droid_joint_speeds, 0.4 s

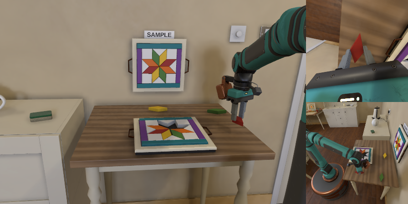R joints 30 -2 112 0 70 -38, 542 -280 71, 0 0 -100, -13 99 0, 37. Base. Camera -121 414 424, 86 -39 -31, -41 -91 1

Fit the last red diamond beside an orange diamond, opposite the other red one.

[-0.44, -0.04, 0.02, 0.01, 0.03, 1.67, 0.75, 0.000, 0.000, 0.000]
